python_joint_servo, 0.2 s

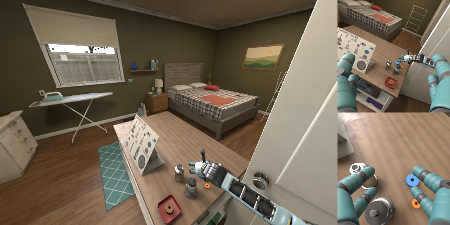R joints -19 49 3 126 12 -64 140, 482 -387 970, 71 -24 -66, -32 -95 0, 55, tips 19 -36 131, 19 36 131, -19 36 131, -19 -36 131. L joints 40 48 17 128 -70 85 -77, 379 183 1380, 41 -87 -27, -83 -48 28, 112, tips 19 66 131, 19 -66 131, -19 -66 131, -19 66 131. Torso joints 783. Base. Camera 136 -39 1517, 82 -39 -42, -43 -90 0
right.servo_j([-0.326, 0.847, 0.050, 2.205, 0.201, -1.113, 2.440])
right.gripper.move(0.055)
right.move_thumb(0.019, -0.036, 0.131)
right.move_index(0.019, 0.036, 0.131)
right.move_middle(-0.019, 0.036, 0.131)
right.move_ring(-0.019, -0.036, 0.131)
left.servo_j([0.702, 0.835, 0.300, 2.229, -1.216, 1.478, -1.336])
left.gripper.move(0.112)
left.move_thumb(0.019, 0.066, 0.131)
left.move_index(0.019, -0.066, 0.131)
left.move_middle(-0.019, -0.066, 0.131)
left.move_ring(-0.019, 0.066, 0.131)
torso.move(0.783)
base.move(0.000, 0.000, 0.000)

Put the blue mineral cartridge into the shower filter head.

right.servo_j([-0.258, 0.801, 0.016, 2.000, 0.159, -1.011, 2.441])
right.gripper.move(0.056)
left.servo_j([0.702, 0.835, 0.301, 2.229, -1.216, 1.478, -1.336])
